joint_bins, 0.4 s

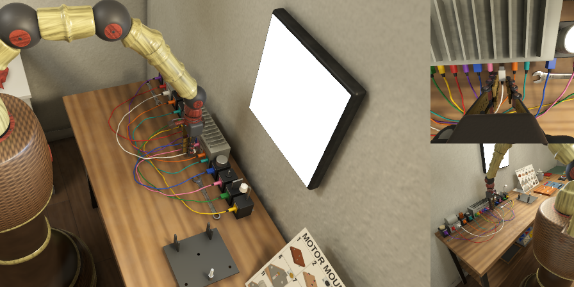R joints 7 50 29 66 0 34 -7, 700 -83 54, 0 0 -100, 1 -100 0, 16. Torso joints 398. Base. Camera 199 -1050 1290, 37 57 -73, 90 -42 12

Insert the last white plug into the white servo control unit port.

128 132 121 130 128 128 126 0 128 128 128 128
